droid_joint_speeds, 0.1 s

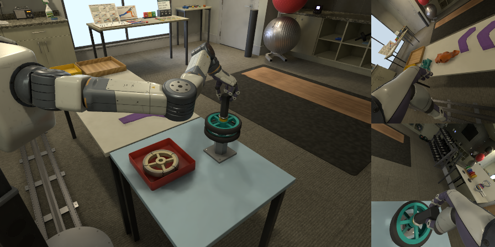R joints 72 66 -64 80 45 -88 74, 592 -575 308, 1 0 -100, 42 -91 0, 27, tips 15 27 124, 23 69 125, 7 69 125, -10 43 56, -22 42 51. L joints -17 70 51 120 77 -92 14, 404 477 397, 0 0 -100, -100 0 0, 96, tips 15 12 123, 21 -106 124, 4 -106 125, -13 -107 122, -28 -104 102. Torso joints 739. Base. Camera -328 -791 765, 77 34 -54, 40 -92 0

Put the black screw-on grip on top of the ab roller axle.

[0.18, -0.71, 0.06, -0.93, -0.36, -1.07, 1.20, 0.87, 0.000, 0.000, 0.000, 0.000, 0.000, 0.000, 0.000, 0.000, 0.000, 0.000, 0.000, 0.000, 0.000, 0.000, 0.000, 0.00, 0.01, -0.01, -0.01, 0.00, 0.01, 0.00, 0.00, 0.000, 0.000, 0.000, 0.000, 0.000, 0.000, 0.000, 0.000, 0.000, 0.000, 0.000, 0.000, 0.000, 0.000, 0.000, 0.000, 0.000, 0.000, 0.00]
